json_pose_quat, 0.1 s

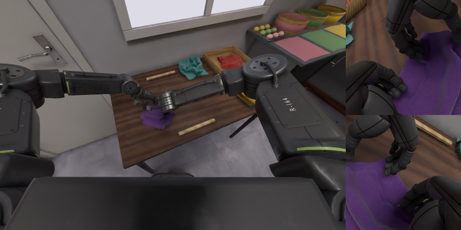R 463 47 800, -16 9 -98, 99 1 -16, 50, tips 12 8 104, 18 71 106, 4 71 106, -10 71 103, -23 72 92. L 509 130 800, -13 12 -98, -52 84 17, 50, tips 13 -8 104, 18 -70 106, 3 -71 105, -10 -71 102, -23 -73 92. Base. Head 0 58. Camera 123 1 1334, 53 0 -85, 0 -100 0
{"right": {"position": [0.463, 0.047, 0.800], "rotation": [0.092, -0.702, -0.706, 0.024], "gripper": 0.050, "thumb": [0.012, 0.008, 0.104], "index": [0.018, 0.071, 0.106], "middle": [0.004, 0.071, 0.106], "ring": [-0.010, 0.071, 0.103], "little": [-0.023, 0.072, 0.092]}, "left": {"position": [0.509, 0.130, 0.800], "rotation": [0.045, 0.275, -0.957, -0.077], "gripper": 0.050, "thumb": [0.013, -0.008, 0.104], "index": [0.018, -0.070, 0.106], "middle": [0.003, -0.071, 0.105], "ring": [-0.010, -0.071, 0.102], "little": [-0.023, -0.073, 0.092]}, "base": [0.000, 0.000, 0.000], "head": [0.002, 1.011]}

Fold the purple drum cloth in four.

{"right": {"position": [0.469, 0.047, 0.802], "rotation": [0.098, -0.702, -0.705, 0.025], "thumb": [0.013, 0.008, 0.104], "index": [0.018, 0.070, 0.105], "little": [-0.023, 0.072, 0.091]}, "left": {"position": [0.518, 0.132, 0.802], "rotation": [0.031, 0.213, -0.973, -0.081]}, "head": [0.003, 1.010]}
